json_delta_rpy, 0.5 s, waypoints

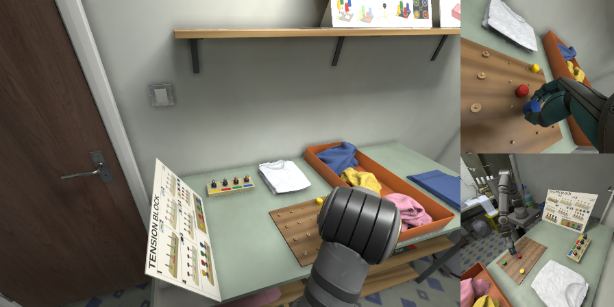R 358 -354 854, 0 0 -100, 76 -65 0, 21, tips 13 23 104, 20 57 105, 5 57 105. Base. Camera 25 134 1482, 80 -22 -56, -27 -96 0

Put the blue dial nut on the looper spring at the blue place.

{"arm": {"position": {"x": 65.2, "y": 38.2, "z": 69.2}, "rotation": {"roll": -0.1, "pitch": -0.2, "yaw": 12.6}, "grip": 0.08, "thumb": {"thumb_x": 1.3, "thumb_y": 11.9, "thumb_z": -3.3}, "index": {"index_x": -0.6, "index_y": -4.6, "index_z": -0.8}, "middle": {"middle_x": 0.1, "middle_y": -5.7, "middle_z": -2.1}}}
